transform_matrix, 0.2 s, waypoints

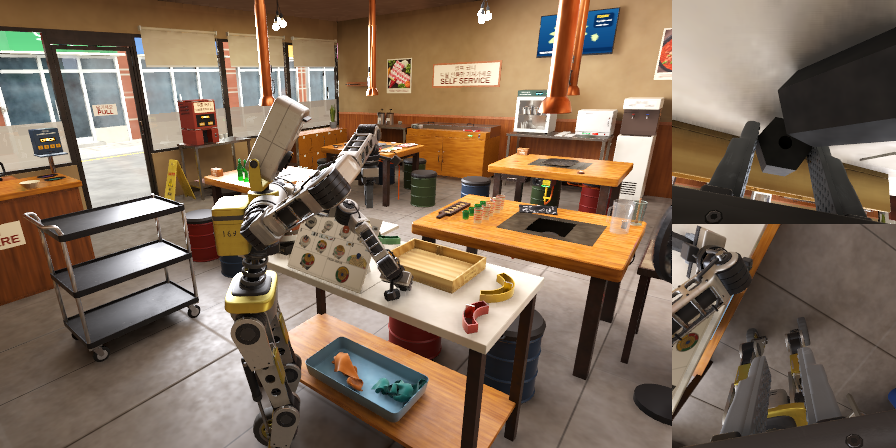R 380 -132 433, 1 0 -100, 0 -100 0, 24. L 540 72 28, 41 58 -71, -82 57 0, 40. Base. Camera 222 -1374 798, 4 94 -33, 100 -5 -3
right matrix: 1.000 -0.001 0.007 0.380 -0.001 -1.000 -0.003 -0.132 0.007 0.003 -1.000 0.433; gripper: 0.024
left matrix: -0.405 -0.819 0.405 0.540 -0.577 0.573 0.581 0.072 -0.709 0.001 -0.706 0.028; gripper: 0.040
base: 0.000 0.000 0.000

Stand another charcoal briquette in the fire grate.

right matrix: 1.000 -0.001 0.007 0.381 -0.001 -1.000 -0.004 -0.132 0.007 0.004 -1.000 0.433
left matrix: -0.410 -0.816 0.408 0.541 -0.576 0.578 0.578 0.071 -0.707 0.001 -0.707 0.060; gripper: 0.030
base: -0.001 0.000 0.000
